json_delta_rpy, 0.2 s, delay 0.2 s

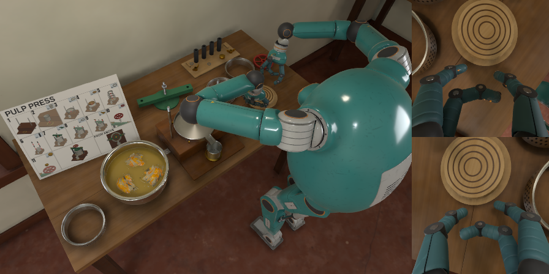R 460 -149 46, -17 32 -93, 96 25 -9, 20, tips 0 -32 146, 12 32 147, -12 -21 107. L 380 24 58, 14 -32 -94, -83 -56 7, 21, tips 0 33 146, 12 -31 147, -12 21 107. Base. Camera -193 749 1104, 44 -35 -83, -60 -80 2

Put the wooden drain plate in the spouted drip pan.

{"right": {"position": {"x": -0.2, "y": 0.0, "z": -6.5}}, "left": {"position": {"x": -0.1, "y": 0.3, "z": -12.4}}}
